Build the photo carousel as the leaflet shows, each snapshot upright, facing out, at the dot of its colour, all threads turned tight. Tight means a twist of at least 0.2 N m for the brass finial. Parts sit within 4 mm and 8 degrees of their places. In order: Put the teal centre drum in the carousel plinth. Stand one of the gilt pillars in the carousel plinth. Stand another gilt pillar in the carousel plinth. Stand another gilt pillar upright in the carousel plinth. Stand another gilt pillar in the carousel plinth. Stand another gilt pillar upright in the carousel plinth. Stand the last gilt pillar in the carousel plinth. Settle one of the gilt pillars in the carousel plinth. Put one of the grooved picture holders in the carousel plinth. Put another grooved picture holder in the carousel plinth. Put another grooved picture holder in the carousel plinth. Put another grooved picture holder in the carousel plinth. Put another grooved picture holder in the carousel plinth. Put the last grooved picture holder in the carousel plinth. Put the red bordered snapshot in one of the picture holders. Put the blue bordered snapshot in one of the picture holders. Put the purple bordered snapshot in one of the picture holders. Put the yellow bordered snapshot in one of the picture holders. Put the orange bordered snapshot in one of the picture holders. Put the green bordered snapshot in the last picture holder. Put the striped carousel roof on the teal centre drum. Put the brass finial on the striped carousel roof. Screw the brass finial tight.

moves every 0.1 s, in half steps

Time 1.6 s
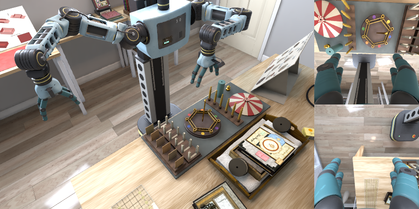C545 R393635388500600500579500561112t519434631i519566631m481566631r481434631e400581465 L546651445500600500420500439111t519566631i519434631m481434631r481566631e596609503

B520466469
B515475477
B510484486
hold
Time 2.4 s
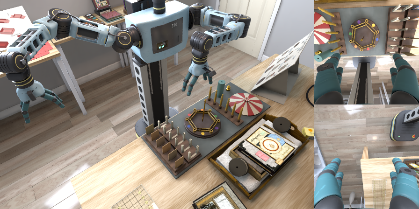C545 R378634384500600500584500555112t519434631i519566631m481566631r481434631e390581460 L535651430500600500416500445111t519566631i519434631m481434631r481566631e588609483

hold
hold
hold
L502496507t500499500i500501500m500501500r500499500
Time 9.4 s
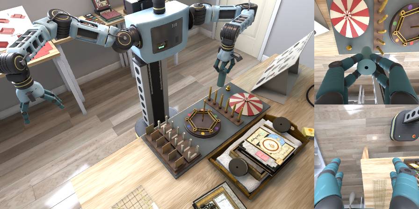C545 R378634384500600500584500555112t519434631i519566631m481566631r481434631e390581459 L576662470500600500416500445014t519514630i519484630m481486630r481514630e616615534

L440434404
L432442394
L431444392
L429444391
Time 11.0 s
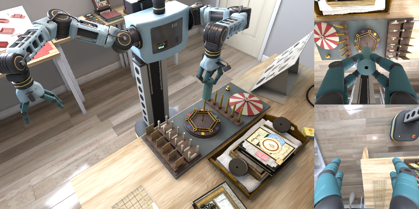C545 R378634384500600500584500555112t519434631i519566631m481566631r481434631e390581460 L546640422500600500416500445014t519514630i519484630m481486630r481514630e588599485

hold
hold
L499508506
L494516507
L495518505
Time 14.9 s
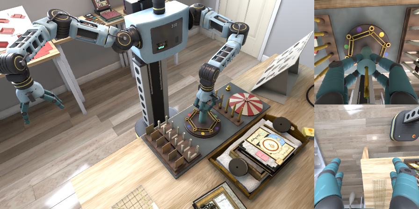C545 R378634384500600500584500555112t519434631i519566631m481566631r481434631e390581460 L545683422500600500416500445014t519514630i519484630m481486630r481514630e590619484

Li502522490m502519492r502481492
Li502522490m502519492r502481492
Li502522490m502519492r502481492
Li502522490m502519491r502481491
Lt499490496i501517493m501515494r501485494
Lt500497499i501506498m501505498r501495498
Lt500501500i500499500m500499500r500501500
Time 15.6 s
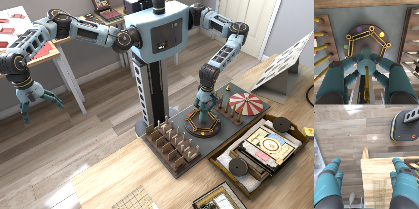C545 R378634384500600500584500555112t519434631i519566631m481566631r481434631e390581460 L545684422500600500416500445014t519515630i519484630m481486630r481514630e590620484

Lt500503500i500497500m500497500r500503500
Lt500505500i500495500m500495500r500505500
Lt499509500i500492500m500491500r500509500
Lt499509501i500491501m500490501r500510501
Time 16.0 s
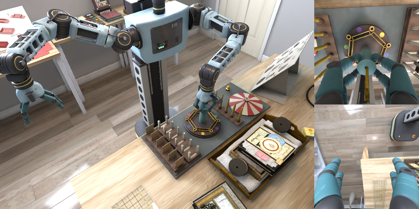C545 R378635384500600500584500555112t519434631i519566631m481566631r481434631e390581460 L545684422500600500416500445025t519520630i519479630m481481630r481519630e590620484

Lt499505501i500495501m500494501r500507501
Li500499501r500503501
Li500501500
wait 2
L500478502t500505500i500495500m500496500r500504500
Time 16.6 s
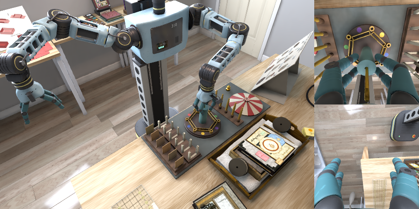C545 R378634384500600500584500555112t519434631i519566631m481566631r481434631e390581460 L545684422500600500416500445034t518525631i519475631m481474631r481526631e590620484

L499456504
L498434510t500504500m500496500
L493430521
L486444540
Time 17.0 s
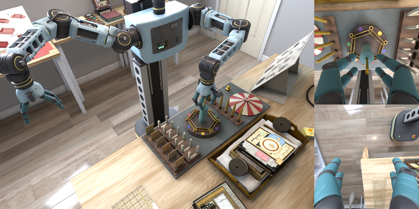C545 R378635384500600500584500555112t519434631i519566631m481566631r481434631e390581460 L545675423500600500416500445043t518530631i519471631m481471631r481529631e591616485

L480466563
L479490592
L484504613
L500512628
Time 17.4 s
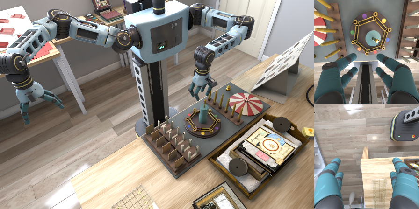C545 R378635384500600500584500555112t519434631i519566631m481566631r481434631e390581460 L541671439500600499416499445043t518530631i519470631m481470631r481529631e596614490

L520514631
L545516625
L564516615
L576516598
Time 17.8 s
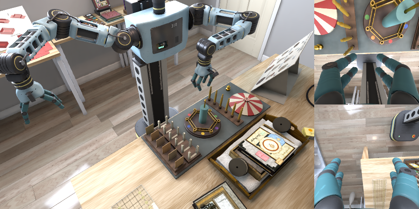C545 R378634384500600500584500555112t519434631i519566631m481566631r481434631e390581460 L549674459500600499416499445043t518530631i519470631m481470631r481529631e607615505

L581516580
L566520556
L546524537
L524520520
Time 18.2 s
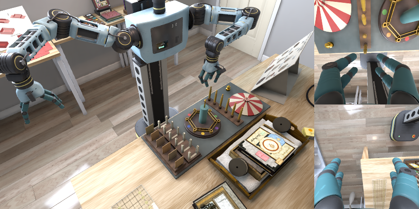C545 R378634384500600500584500555112t519434631i519566631m481566631r481434631e390581459 L559677468500600499416499445043t518530631i519470631m481470631r481529631e614616521

hold
hold
L501500502
hold
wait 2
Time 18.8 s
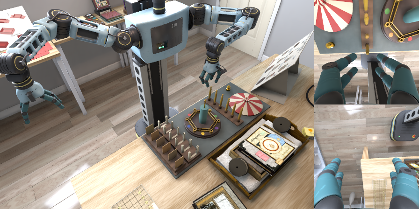C545 R378634384500600500584500555112t519434631i519566631m481566631r481434631e390581459 L560678468500600500416500445043t518530631i519470631m481470631r481529631e614617522

L497514503t500495500i500505500m500505500r500494500
L497528503
L497544503t500495500i500505500m500505500
L500548502t500495500i500505500m500505500r500494500e496516493
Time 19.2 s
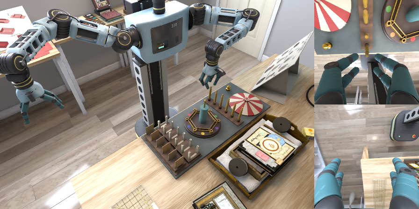C545 R378634384500600500584500555112t519434631i519566631m481566631r481434631e390581459 L559683468500600500416500445034t518525631i519475631m481475631r481524631e614618521

L499548504t500495500i500505500m500505500r500494500e496514493
L499540504t500495500i500505500m500505500r500494500
L501526502t500495500i500505500m500505500r500494500
L501512502t500495500i500505500m500505500r500494500
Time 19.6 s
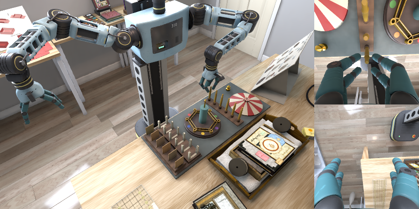C545 R378634384500600500584500555112t519434631i519566631m481566631r481434631e390581459 L559690468500600500416500445022t518519631i519480631m481481631r481517631e614621521

Lt500495500i500505500m500505500r500494500
Lt500495500i500505500m500505500r500494500
Lt500495500i500505500m500505500r500494500
Lt500495500i500505500m500505500r500494500
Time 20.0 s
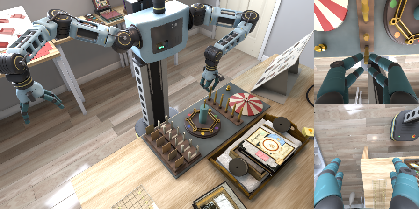C545 R378634384500600500584500555112t519434631i519566631m481566631r481434631e390581459 L559690469500600500416500445011t518513631i519486631m481486631r481511631e614621521

Lt500495500i500505500m500505500r500494500
Lt501500500i500501500m500505500r500494500
Lt500501500m500505500
Li500500499m500505500
